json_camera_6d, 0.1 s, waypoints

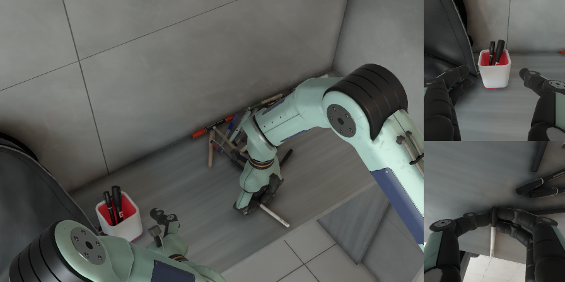R 115 160 1310, 0 65 76, 68 -56 47, 11, tips 0 -18 159, 15 15 160, -15 15 160. L -179 203 1146, -57 -28 77, 78 -48 40, 104, tips 0 64 176, 15 -62 178, -15 -62 178. Camera 1105, 0 -65 -76
{"right": {"position": [0.115, 0.160, 1.310], "rotation": [-0.730, -0.517, 0.447, 0.683, -0.556, 0.473], "gripper": 0.011, "thumb": [0.000, -0.018, 0.159], "index": [0.015, 0.015, 0.160], "middle": [-0.015, 0.015, 0.160]}, "left": {"position": [-0.179, 0.203, 1.146], "rotation": [-0.256, -0.833, -0.490, 0.781, -0.477, 0.403], "gripper": 0.104, "thumb": [0.000, 0.064, 0.176], "index": [0.015, -0.062, 0.178], "middle": [-0.015, -0.062, 0.178]}}

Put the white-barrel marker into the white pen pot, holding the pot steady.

{"right": {"position": [0.115, 0.161, 1.311], "rotation": [-0.729, -0.526, 0.438, 0.684, -0.559, 0.468], "gripper": 0.000, "thumb": [0.000, -0.013, 0.156], "index": [0.015, 0.012, 0.158], "middle": [-0.015, 0.012, 0.158]}, "left": {"position": [-0.179, 0.203, 1.147], "rotation": [-0.256, -0.837, -0.484, 0.783, -0.473, 0.403], "gripper": 0.101, "thumb": [0.000, 0.060, 0.176], "index": [0.015, -0.061, 0.178], "middle": [-0.015, -0.061, 0.178]}}
